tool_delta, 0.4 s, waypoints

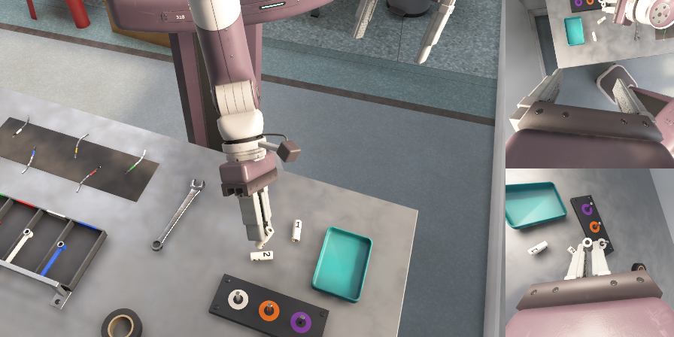R 12 639 331, 17 71 -68, -52 -52 -68, 14. L 209 425 540, -23 90 -37, -79 5 61, 94. Camera 738, 0 81 58, 100 0 0

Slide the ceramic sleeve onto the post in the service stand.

R518522531494497584486 L500500500
